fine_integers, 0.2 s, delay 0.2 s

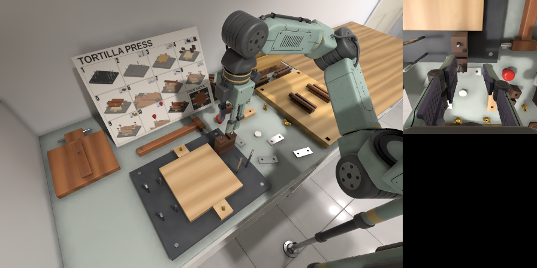R 558 193 1028, -1 1 -100, 100 0 -1, 38. Base. Camera 283 487 1444, 51 -37 -78, -56 -83 3
55834,19344,102777,-22198,-22104,7,3834,0,0,0

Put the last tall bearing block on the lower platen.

64327,13536,103869,-22244,-22157,-51,4237,-12,11,0
